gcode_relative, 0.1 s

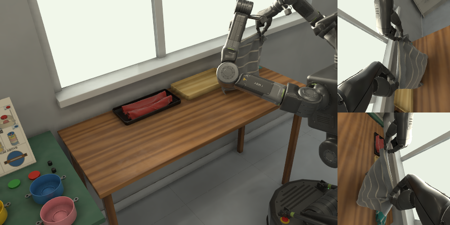R 545 -27 338, 22 -17 -96, 63 78 0, 0, tips 14 41 124, 16 56 125, 7 45 63, -10 43 56, -22 42 51. L 544 161 339, 22 17 -96, -62 79 0, 0, tips 20 -45 122, 16 -58 126, 6 -45 63, -10 -43 56, -22 -42 51. Base. Camera -542 1259 937, 71 -44 -55, -56 -82 -6

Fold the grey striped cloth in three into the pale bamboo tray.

T1 G91 G1 X0.4 Y4.9 Z7.7 A-0.1 B-0.4 C0.0 S0.0
T2 G91 G1 X-0.1 Y4.6 Z7.8 A0.2 B-0.1 C0.1 S0.0
